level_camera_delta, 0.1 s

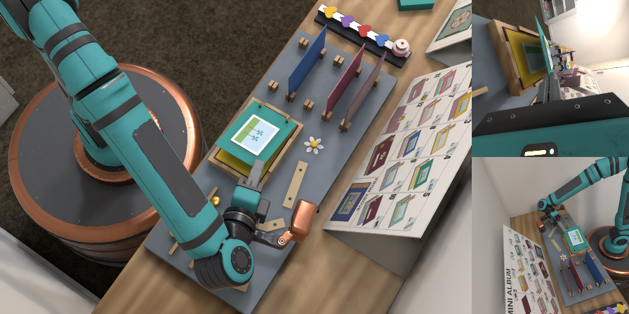R -12 1032 392, 27 30 91, 17 -95 26, 0. Base. Camera 1140, -5 93 37, 100 5 0

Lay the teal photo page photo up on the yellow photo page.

R500503500500500500499 B500500500
